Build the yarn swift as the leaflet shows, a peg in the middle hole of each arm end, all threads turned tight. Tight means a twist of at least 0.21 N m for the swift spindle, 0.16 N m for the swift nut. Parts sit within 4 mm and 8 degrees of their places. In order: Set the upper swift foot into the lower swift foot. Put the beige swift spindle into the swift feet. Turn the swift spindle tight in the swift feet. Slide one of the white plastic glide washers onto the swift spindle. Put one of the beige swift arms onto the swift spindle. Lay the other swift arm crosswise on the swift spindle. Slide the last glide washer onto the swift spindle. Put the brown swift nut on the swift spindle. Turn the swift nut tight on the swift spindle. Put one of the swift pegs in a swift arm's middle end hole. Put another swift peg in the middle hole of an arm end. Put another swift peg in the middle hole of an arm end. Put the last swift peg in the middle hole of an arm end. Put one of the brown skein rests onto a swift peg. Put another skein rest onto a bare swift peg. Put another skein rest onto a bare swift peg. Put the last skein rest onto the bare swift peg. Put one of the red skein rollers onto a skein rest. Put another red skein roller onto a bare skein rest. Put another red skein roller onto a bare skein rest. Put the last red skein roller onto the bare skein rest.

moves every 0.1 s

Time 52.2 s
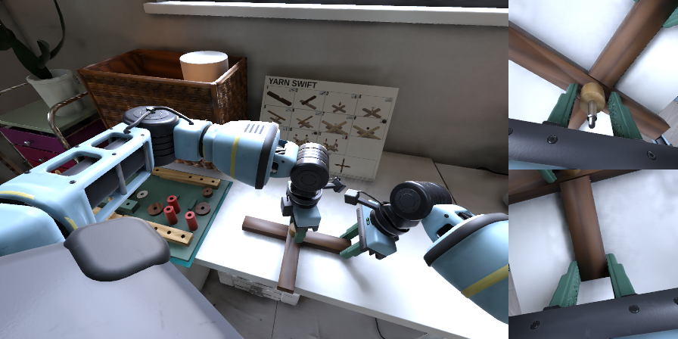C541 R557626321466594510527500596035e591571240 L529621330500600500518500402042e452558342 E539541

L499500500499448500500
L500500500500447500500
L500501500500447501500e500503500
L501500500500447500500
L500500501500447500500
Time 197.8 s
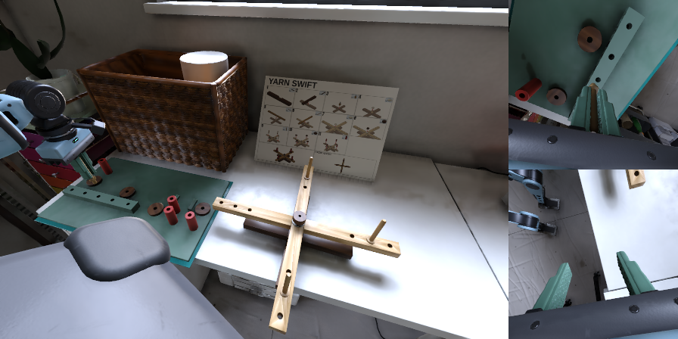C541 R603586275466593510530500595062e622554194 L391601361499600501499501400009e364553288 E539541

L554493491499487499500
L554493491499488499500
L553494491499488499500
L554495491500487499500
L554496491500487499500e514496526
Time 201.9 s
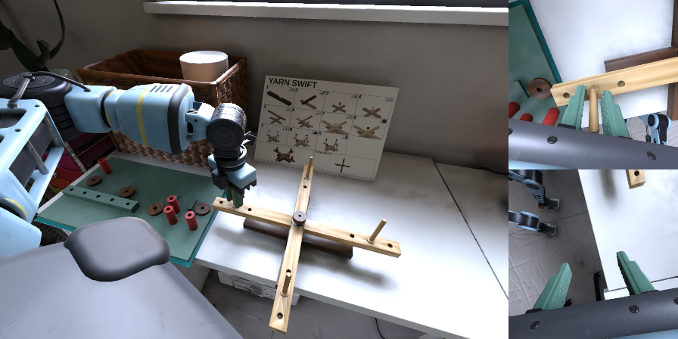C541 R603585275466593510530500595062e622554194 L489607343500600500572500431030e412541338 E539541

L500500500500500500535
hold
hold
hold
hold
L500492500
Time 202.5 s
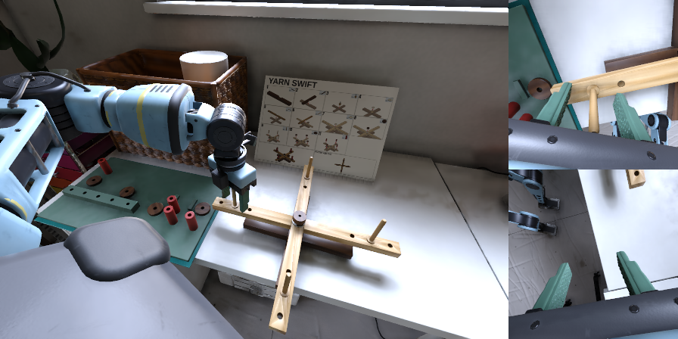C541 R603585275466593510530500595062e622554194 L489607343500600500572500431058e412541338 E539541

L500479501
L499467501500501500500
L498461501500502500500
Re500500500 L493465502500506500500e493488496
L485478505500512500500
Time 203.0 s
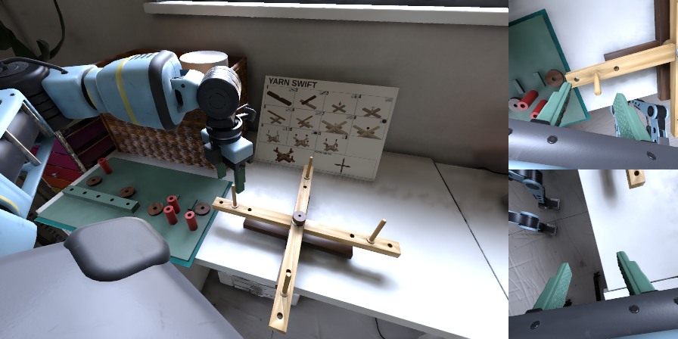C541 R603585275466593511530500595062e622554194 L487589344500600500567500426058e410536336 E539541

L479490506500516501500
L478498506500517501500
L478508507500517500500
L478520507501518500500
L477528506501518500500
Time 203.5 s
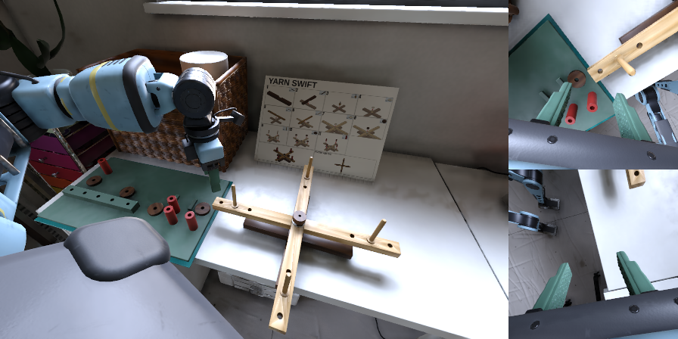C541 R603585275466593511530500595062e622554194 L475594347500600500539500408058e399539331 E539541

L477531506500517500500
L479531506500516500500
L481528506500514500500
L486519504500510500500
L494508502
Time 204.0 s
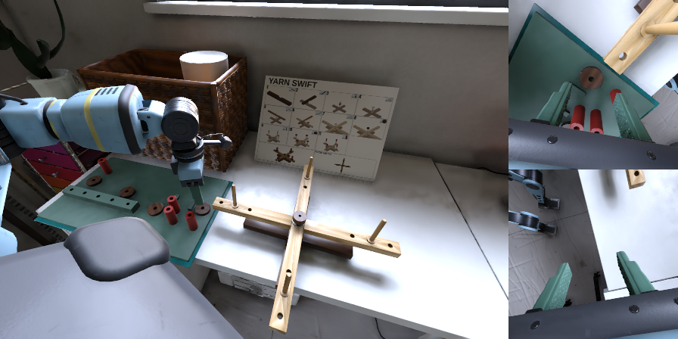C541 R603585275466593511530500595062e622554194 L465607350500600500515500401058e392544326 E539541

hold
hold
L499512500
L499524501
L499530501
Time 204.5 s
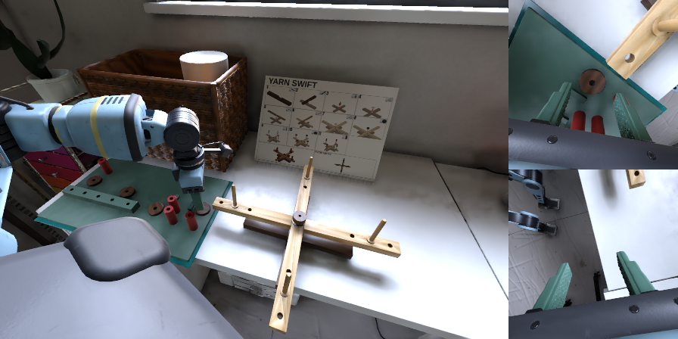C541 R603585275466593511530500595062e622554194 L465614351500600500515500401058e392545326 E539541

L499530501
L499524500
L500516500
L500508500e502498502
hold
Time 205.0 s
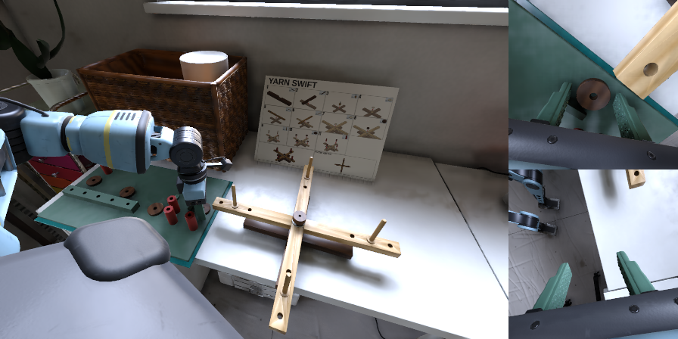C541 R603585275466593510530500595062e622554194 L464624351500600500515500401058e393547327 E539541

hold
hold
L500500500500500500460
L500500500500500500460
L500500500500500500460
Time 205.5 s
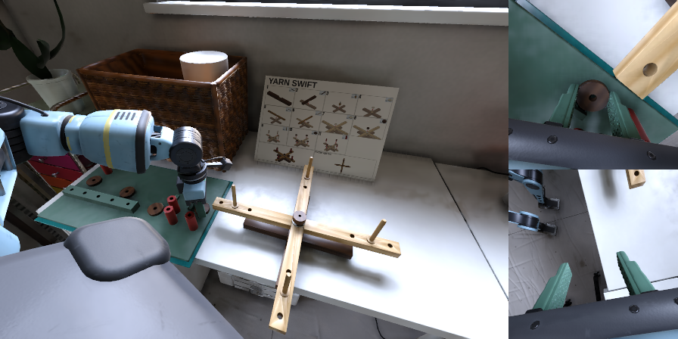C541 R603586275466593510530500595062e622554194 L464624351500600500515500401040e393546327 E539541

L500500500500500500490
L500497500500500500490
L500485500500500500490
L500472500
L501463500
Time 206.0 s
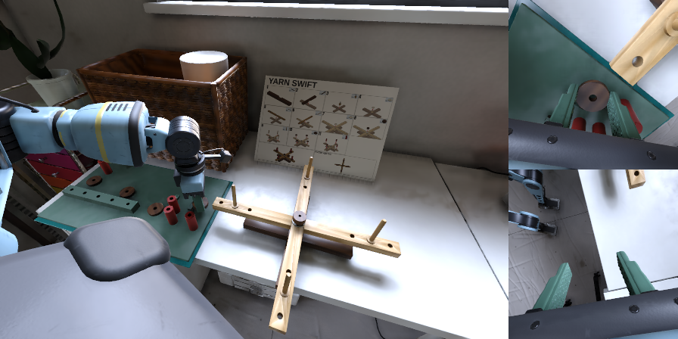C541 R603586275466593510530500595062e622554194 L464616351500600500515500401040e392545326 E539541

L504459499
L512457497500499500500
L521458495500497501500
Re500500500 L529460494500496501500e523484515
L534463492499495500500
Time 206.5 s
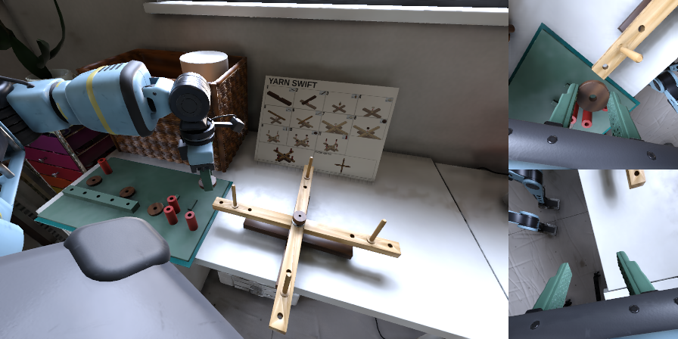C541 R603586275466593510530500595062e622554194 L475592348500600501520501402040e397540330 E539541

L540474490499494500500
L546487488500494500500
L549495488500493500500
L551498487500493499500e548489515
L551500487500493499500e550490512
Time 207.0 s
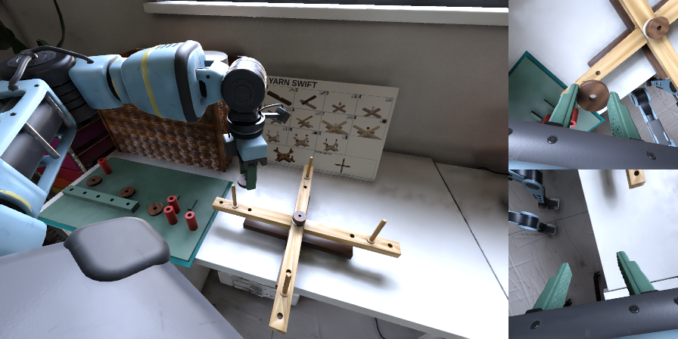C541 R603585275466593510530500595062e622554194 L501587341500600500532500405040e420533339 E539541

L551500487500493500500e550492509
L550500487500493500500e549495506
L551500488500493499500e549494502
L551500488500493499500
L550500487500493500500
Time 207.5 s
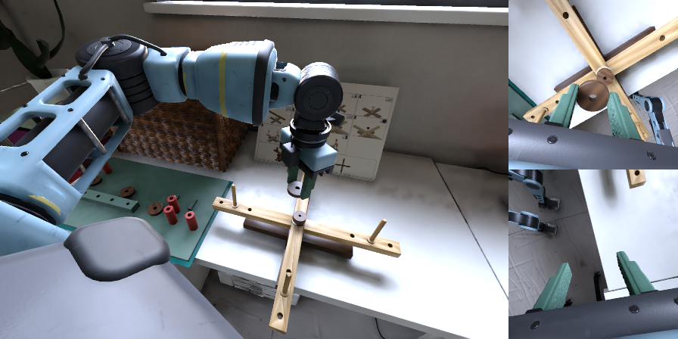C541 R603585275466593510530500595062e622554194 L529586334499600500545500411040e449529342 E539541

L550499487500493499500
L550500487500493499500e548498489
L551500488500493500500e549499485
L551499488500493500500e550499481
L551500488501493500500
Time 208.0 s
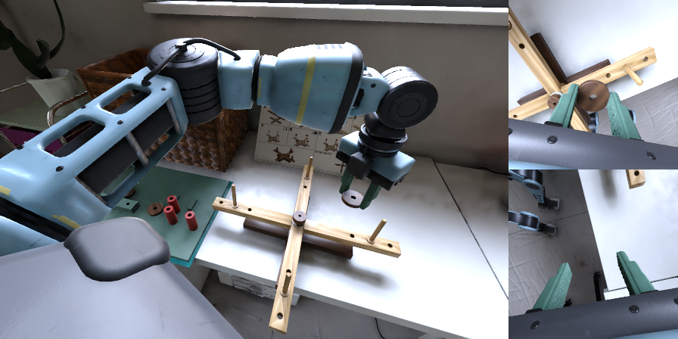C541 R603585275466593510530500595062e622554194 L557586327499600499557500418040e477529334 E539541

L549500489501494499500
L542501490500495499500
L532500492500496499500
L518500496
hold
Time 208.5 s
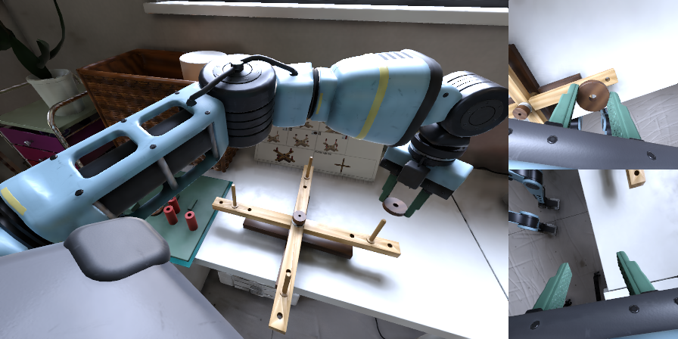C541 R603585275466593510530500595062e621554194 L574586322500600500562500422040e496532323 E539541

hold
hold
hold
hold
L494502495
L488505490
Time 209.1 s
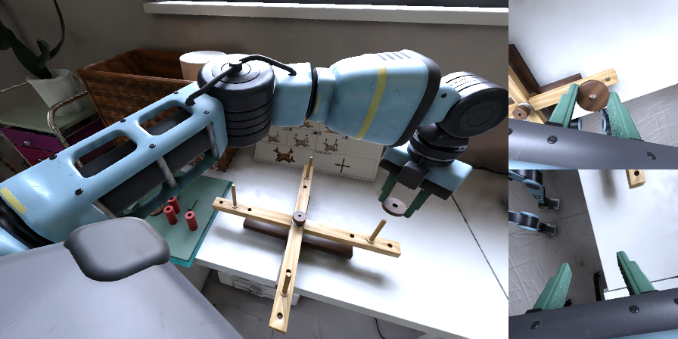C541 R603585275466593511530500595062e622554194 L573587321500600500562500422040e495532324 E539541

Re500500499 L486506488e489496508
L488505488
L493505492
L497506498
L500507500
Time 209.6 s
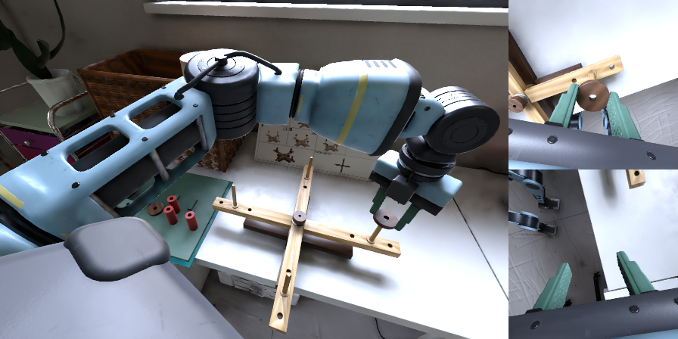C541 R603586275466593511530500595062e622554194 L568590317500600500562500422040e491531327 E539541

L501507500
L500505500
hold
hold
hold
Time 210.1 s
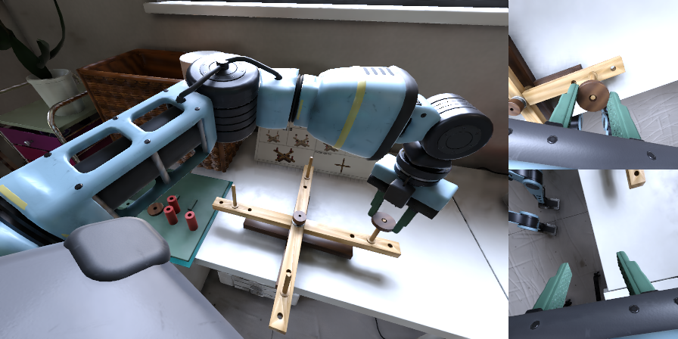C541 R603585275466593510530500595062e622554194 L568592317500600500562500422040e491532327 E539541

L500509500
L500518500
L500522500
L500522500
L500522500
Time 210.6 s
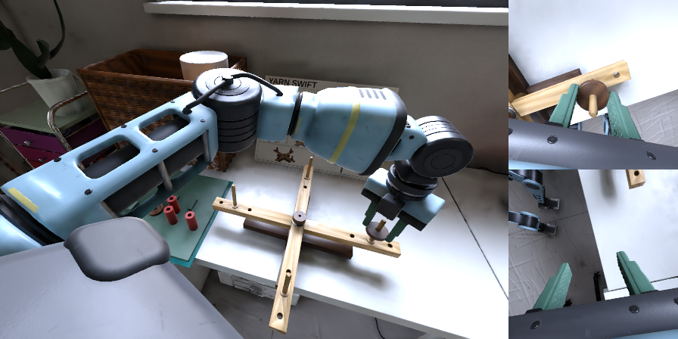C541 R603585275466593510530500595062e622554194 L568602317500600500562500422040e491537328 E539541

L500522499
L500517500e503506499
L500512500
L500505500
hold
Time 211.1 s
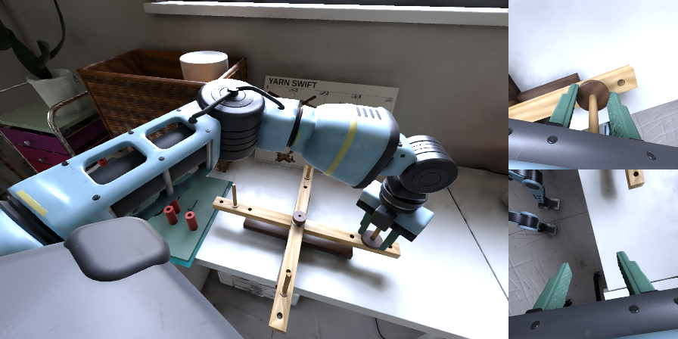C541 R603586275466593511530500595062e622554194 L568609317500600500562500422040e492541327 E539541

hold
hold
L500500500500500500517
hold
hold
hold
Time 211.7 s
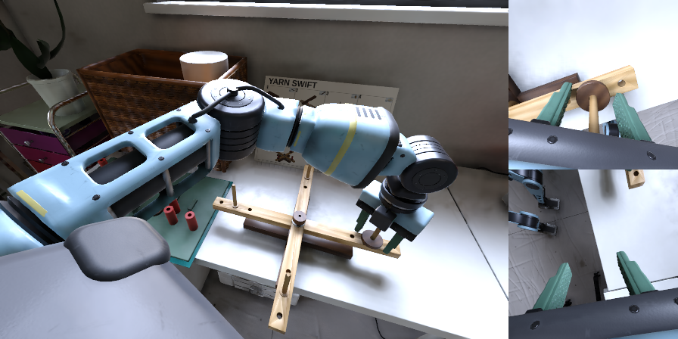C541 R603586275466593510530500595062e622554194 L568609317500600500562500422057e492541327 E539541

L500497500
L500485500
L500472500
L500463501
L496460501e495478501
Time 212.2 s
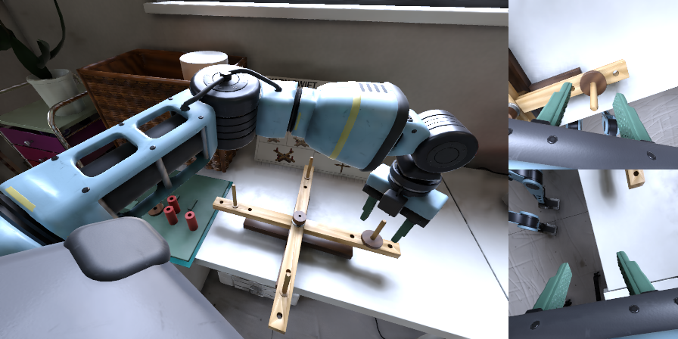C541 R603586275466593511530500595062e622554194 L568596317500600500562500422057e491536328 E539541

L482468504e483480508
L466478508e468485517
L455490511e458490521
L450497512
L448500512
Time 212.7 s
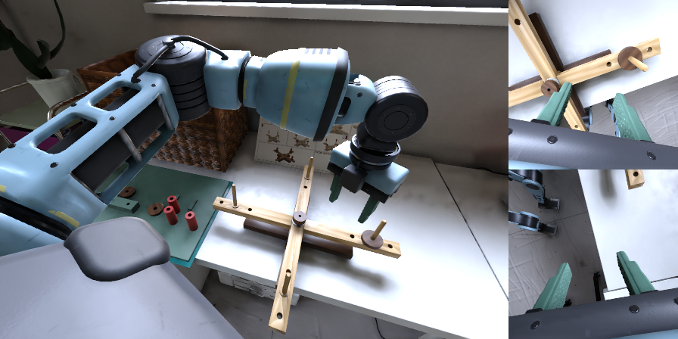C541 R603585275466593511530500595062e622554194 L547588322501600500562500422057e473529336 E539541

L448500512
L449500512e450499511
L449500512e450498507
L448500512
L448500512
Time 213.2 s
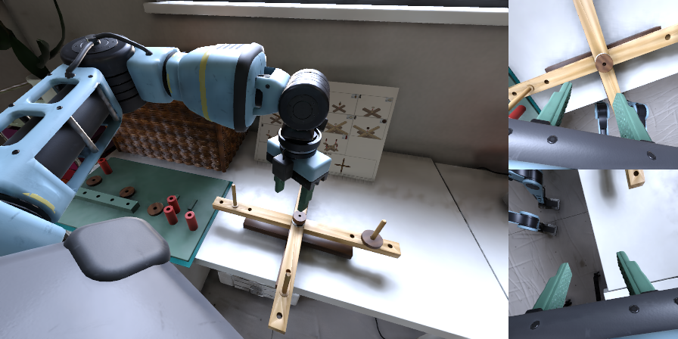C541 R603585275466593511530500595062e622554194 L518587329501600500562500422057e444529342 E539541

L449500513
L449500513
L449500512e448506490
L449501512e448507486
L450504512e451510483
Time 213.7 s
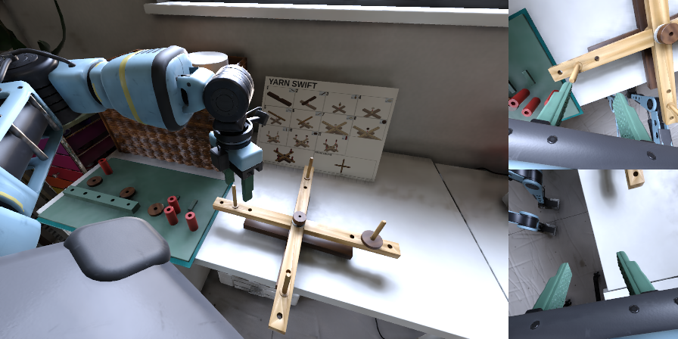C541 R603586275466593511530500595062e622554194 L490588336501600500562499422057e414533338 E539541

L450508512
L451512512501500501500
L452516511
L453517511
L452518512
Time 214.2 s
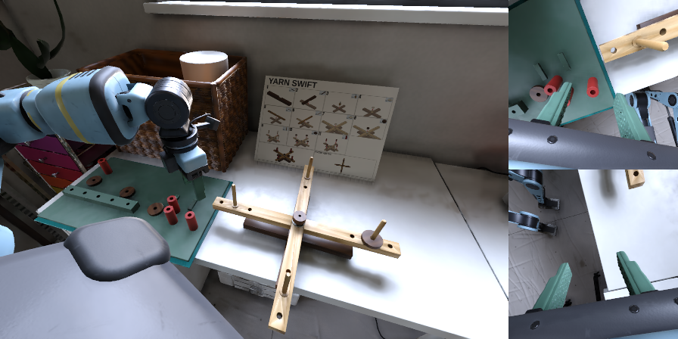C541 R603585275466593511530500595062e622554194 L463596343500600500562500422057e390542324 E539541

L452517512
L452517512
L453517512e474512467
L454517512e478514469
L460514510e483511474
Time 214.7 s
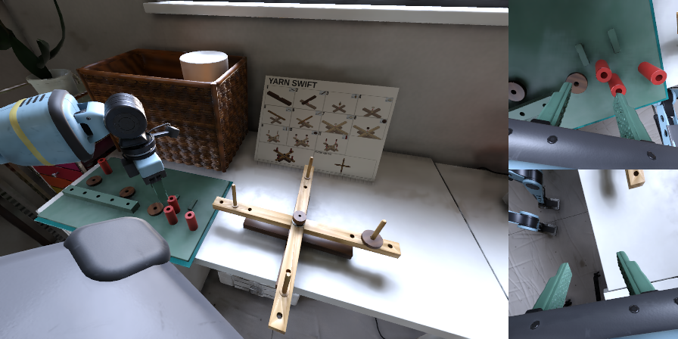C541 R603585275466593511530500595062e622554194 L437605349500600500562499422057e374549306 E539541

L468511507
L482507504
L494502502
hold
hold
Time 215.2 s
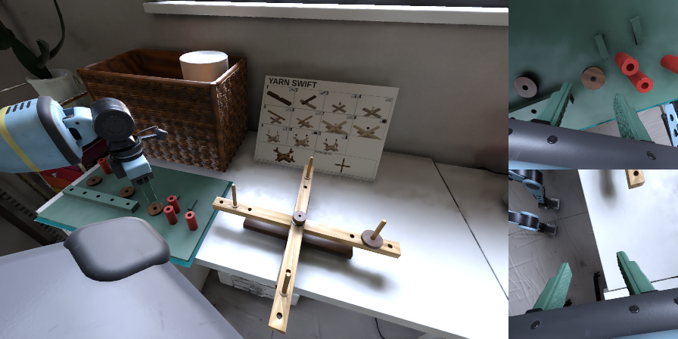C541 R603585275466593510530500595062e622554194 L430607351500600500562500422057e370551301 E539541

L500513499
L500525499
L500531499
L500530499
L500524499
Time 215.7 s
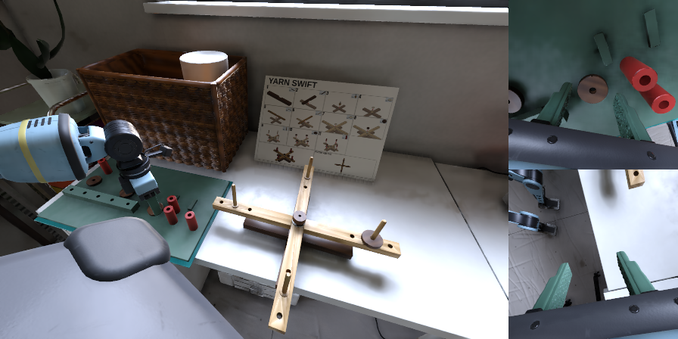C541 R603585275466593510530500595062e622554194 L430621350500600500562500422057e371550302 E539541

L500516499
L500508500
hold
L500500500
hold
L500500500500500500460
L500500500500500500460
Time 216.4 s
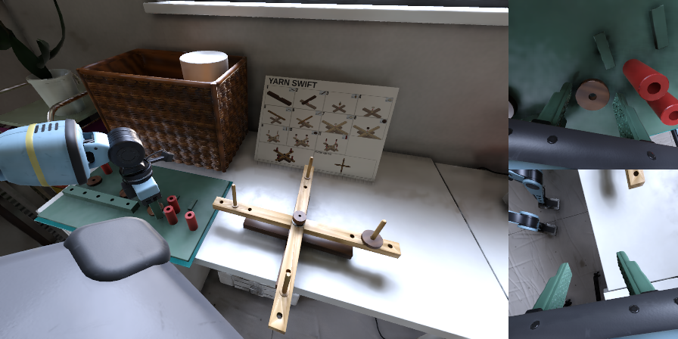C541 R603585275466593510530500595062e622554194 L430624350500600500562500422049e371549303 E539541

L500500500500500500460
L500500500500500500460
L500498500500500500490
L500486500500500500490
L500472500500500500490e496504493
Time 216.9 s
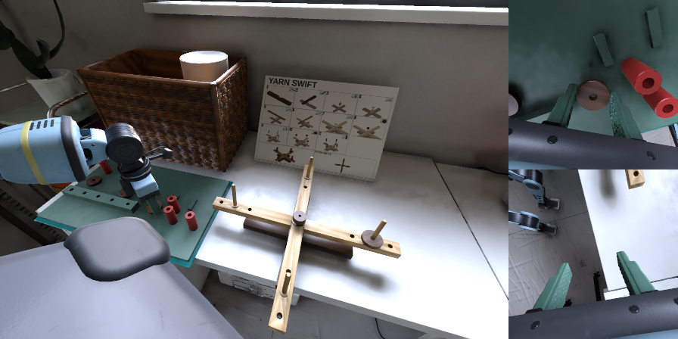C541 R603585275466593510530500595062e622554194 L430620350500600500562500422043e371549302 E539541

L501462500e497506494
L505459501500501500500
L521467504500503500500
L538477507500505500500
L548483508499506501500
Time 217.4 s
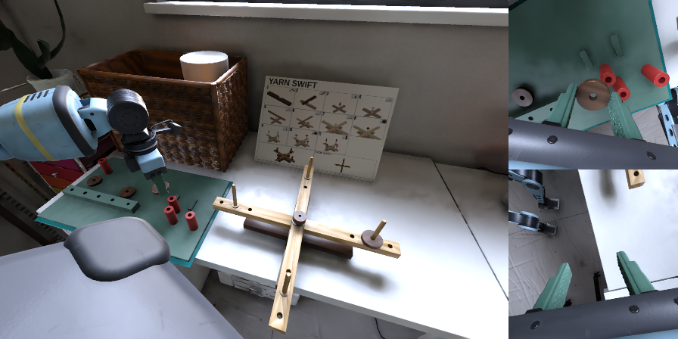C541 R603586275466593510530500595062e622554194 L442602352500600500558500419043e375549308 E539541

L550486508499506500500
L550487508500507499500
L549486509501507499500
L549486509500506500500
L550487509500506500500
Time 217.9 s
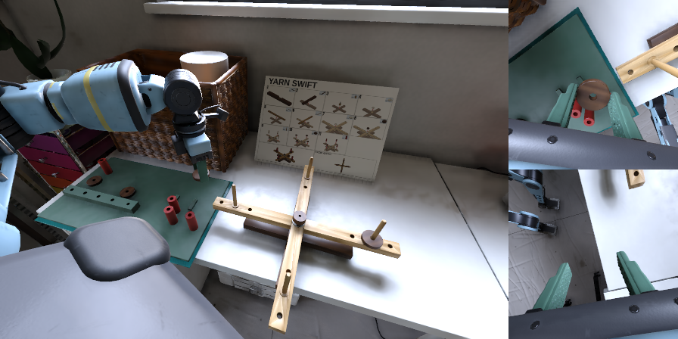C541 R603586275466593510530500595062e622554194 L469594357500600500548500412043e394541328 E539541

L550489508500507500500e543484524
L550490508500507500500
L551489509501506499500
L551491509500506499500
L551493509500507500500
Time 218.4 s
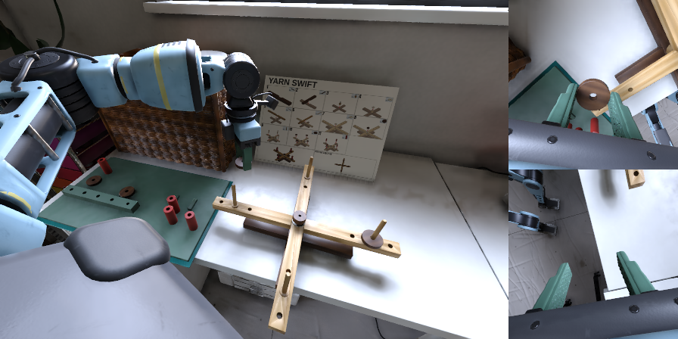C541 R603585275466593510530500595062e622554194 L497588361500600499536500407043e420534339 E539541

L551494509500507500500
L551495509501507499500e552492506
L551496509501507499500
L551497510501506500500
L551499510500506500500
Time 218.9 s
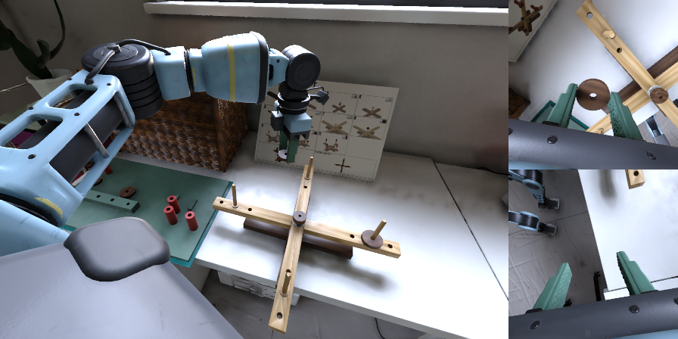C541 R603586275466593510530500595062e622554194 L526586366499600499524500403043e449531342 E539541

L552498510501507499500
L549499509501506500500
L543499508501505500500
L534500507501503500500
L519500505
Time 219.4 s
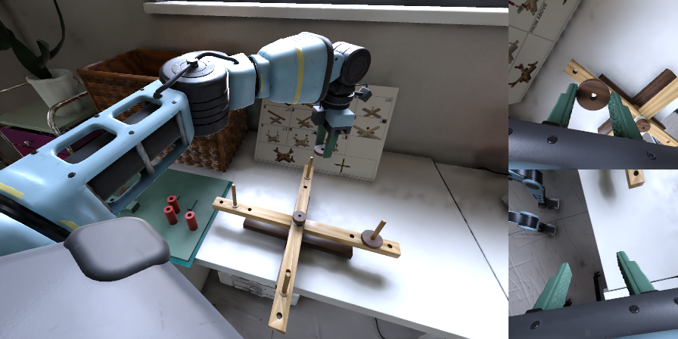C541 R603586275466593510530500595062e622554194 L549586369499600499515499401043e479534334 E539541

hold
hold
hold
hold
hold
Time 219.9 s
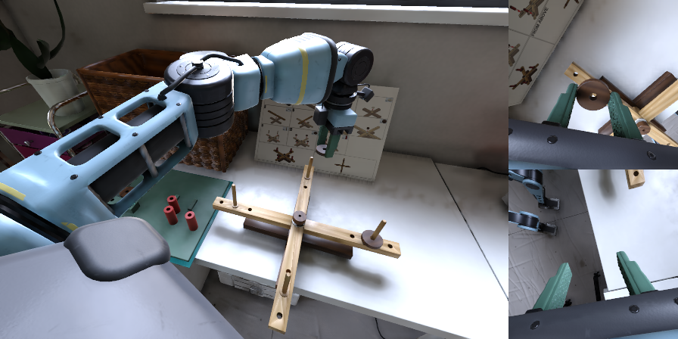C541 R603586275466593511530500595062e622554194 L549586370500600500515500401043e481535333 E539541

L492503498
L484505497e476496510
L481506497
L484505496
L491506497499501500500
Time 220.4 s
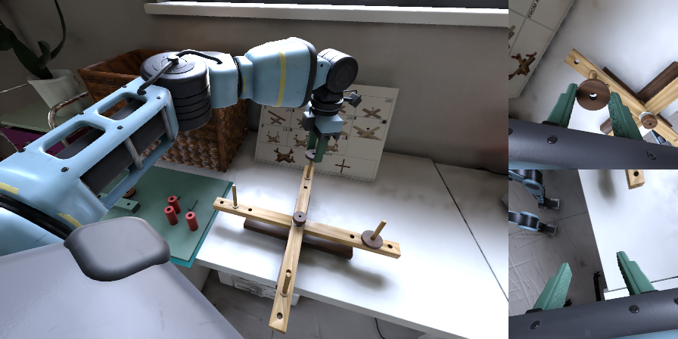C541 R603586275466593511530500595062e622554194 L542589368500600500515500401043e471534338 E539541

L497506499
L500507500500500500500
L500507500
L500504500
hold
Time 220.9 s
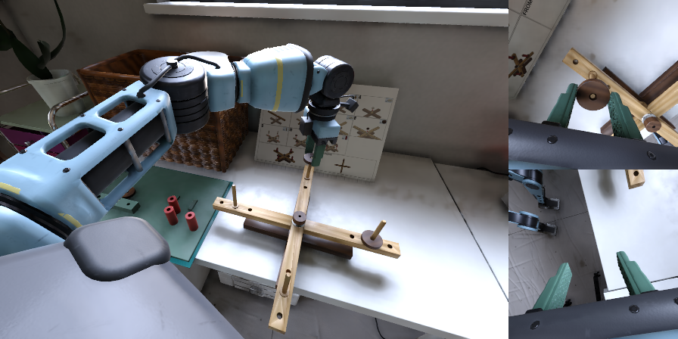C541 R603586275466593510530500595062e622554194 L542592369500600500515500401043e470536338 E539541

L500500500
hold
L500501500
L500509500
L500518500
L500522500
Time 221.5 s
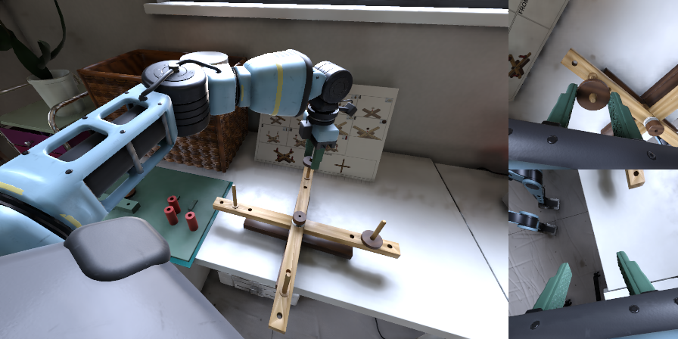C541 R603586275466593511530500595062e622554194 L542596369500600500515500401043e470538339 E539541

L500522500
L499522499
L499521499e501508501
L500516500e501505500
L500511500e501504500
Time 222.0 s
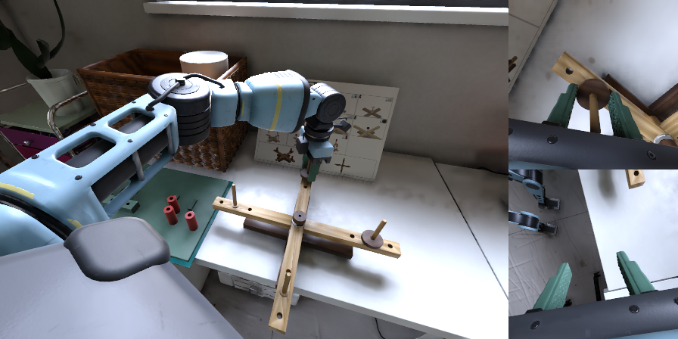C541 R603585275466593510530501595062e622554194 L541606368500600500515500401043e470542339 E539541

L500506500
hold
hold
hold
L500500500500500500514
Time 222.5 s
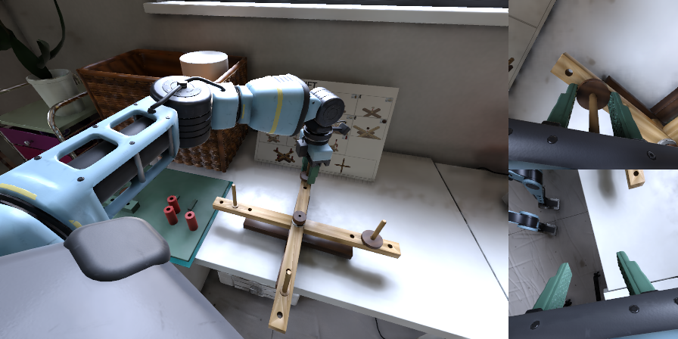C541 R603586275466593510530500595062e622554194 L541608368500600500515500401043e470543339 E539541

hold
hold
hold
L500497500
L500485500
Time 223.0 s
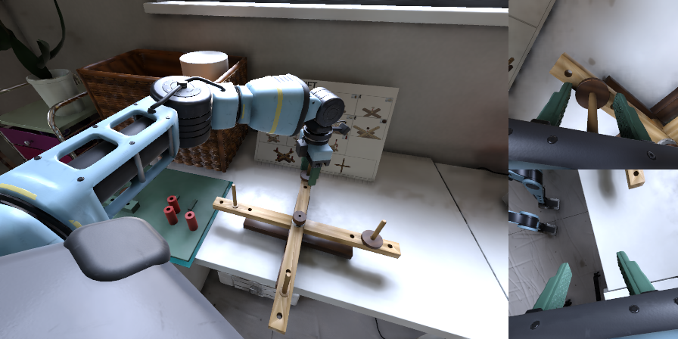C541 R603586275466593510530500595062e622554194 L541608368500600500515500401057e470543339 E539541

L500472500
L500463500
L497461500500499500500
L483468500500496500500e480480504
L467479500500493500500
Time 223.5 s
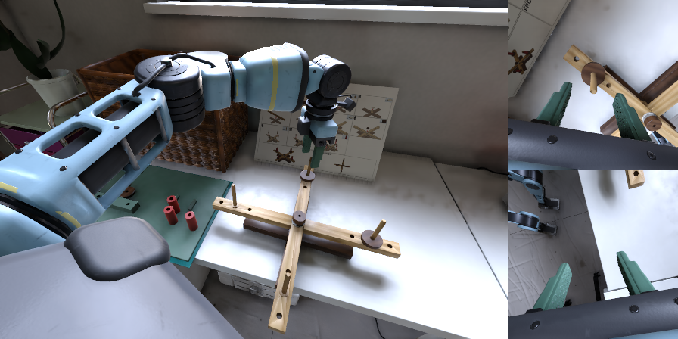C541 R603586275466593511530500595062e621554194 L538590368500600500517500402057e466534339 E539541

L455492500499490500500
L450501499499489500500
L448504499500489500500
L448505499500489500500e448499500
L448506499499488500500
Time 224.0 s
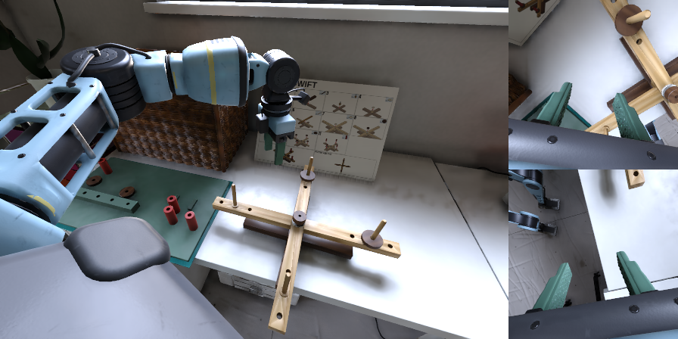C541 R603585275466593511530500595062e622554194 L512589368500600501537501407057e438533342 E539541

L449505499499488500500
L448506499499489501500
L448507499500489501500
L449508499500489500500
L449508499500488500500
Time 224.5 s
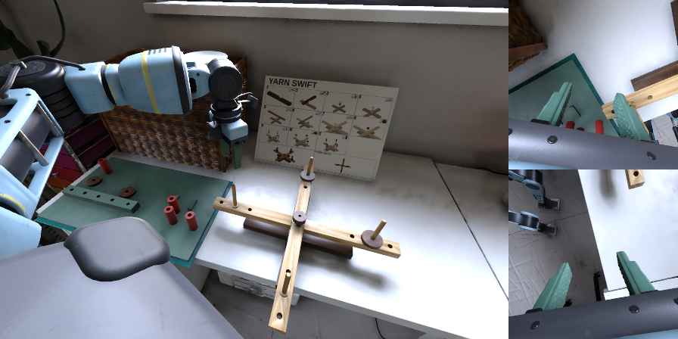C541 R603586275466593511530500595062e622554194 L483593368501600501556500417057e411537337 E539541

L449509499499488501500
L449511500499489501500
L450512500500489500500
L450512499500489500500
L450512499500489500500
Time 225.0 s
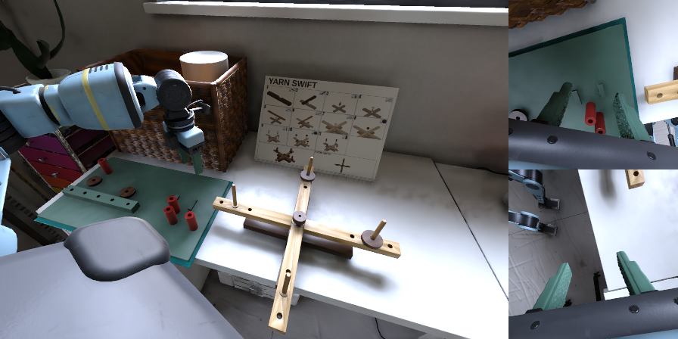C541 R603586275466593511530500595062e622554194 L455599368500600500573500431057e390543324 E539541

L450513500500489501500
L450514500500489501500
L451514500500489500500e477510472
L451515499500489500500e480512472
L451516499500489500500
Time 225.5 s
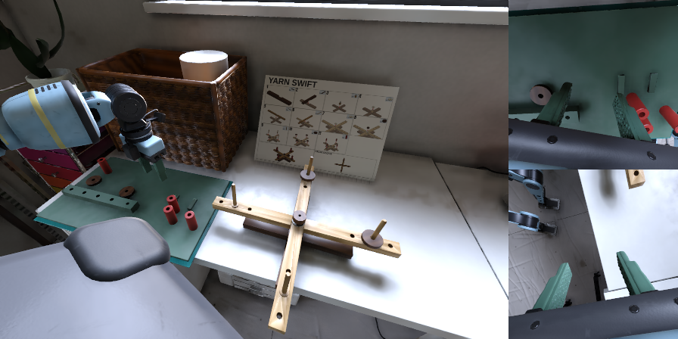C541 R603585275466593510530500595062e622554194 L427607367500600500586500448057e375548309 E539541

L451516500500489500500
L451516500500489501500
L458513500500492501500
L468511500500496501500
L483506500
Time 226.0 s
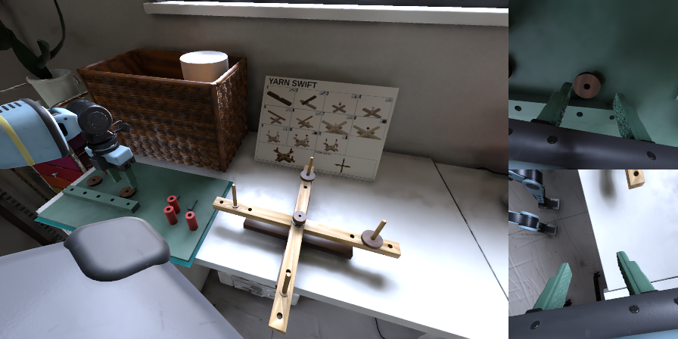C541 R603586275466593511530500595062e622554194 L404615367500600500593500463057e369551298 E539541

hold
L500500500
hold
L500502500
L501511499e500504499
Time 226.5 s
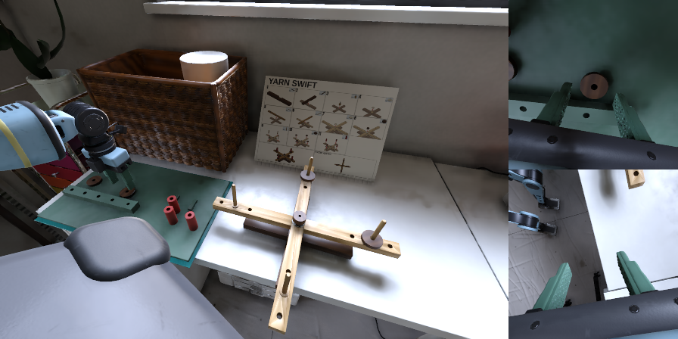C541 R603586275466593511530500595062e622554194 L402617367499600500593500463057e369551298 E539541

L501520497
L500520498
L500514499
L500507500
L500502500
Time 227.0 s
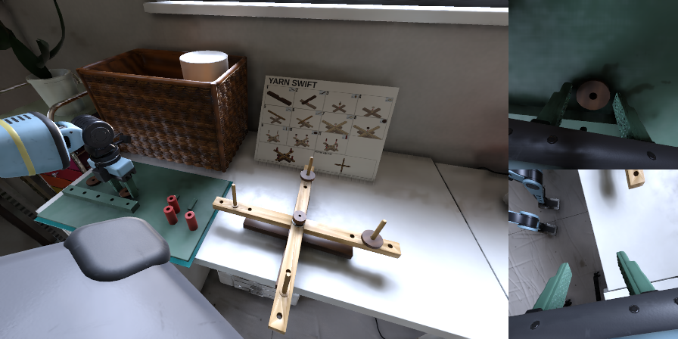C541 R603585275466593510530500595062e622554194 L402624367499600500593501463057e369551299 E539541

hold
hold
L500500500500499499460
L500500500500500499460
L500500500500500500460
L500500500500500500460
